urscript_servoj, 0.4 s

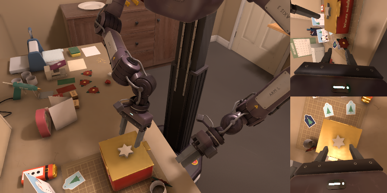R joints 35 -3 -71 69 -46 -71 116, 428 129 150, 34 0 -94, 0 -100 0, 70. L joints 32 65 -122 91 56 -6 -22, 349 311 115, 79 -30 -53, -49 18 -85, 44. Torso joints 900. Base. Camera 748 505 747, -56 -53 -64, -70 71 2
servoj([0.6122, -0.0554, -1.2457, 1.2075, -0.8091, -1.2463, 2.0234]) # right
rq_move(92) # right
servoj([0.5523, 1.1372, -2.1359, 1.5934, 0.9824, -0.1027, -0.3909]) # left
rq_move(154) # left
set_torso([0.900])
set_base([0.000, 0.000, 0.0000])

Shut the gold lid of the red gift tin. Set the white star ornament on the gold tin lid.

servoj([0.5660, -0.0579, -1.1641, 1.2829, -0.8884, -1.3414, 2.0350]) # right
servoj([0.5529, 1.1371, -2.1356, 1.5928, 0.9807, -0.1029, -0.3897]) # left
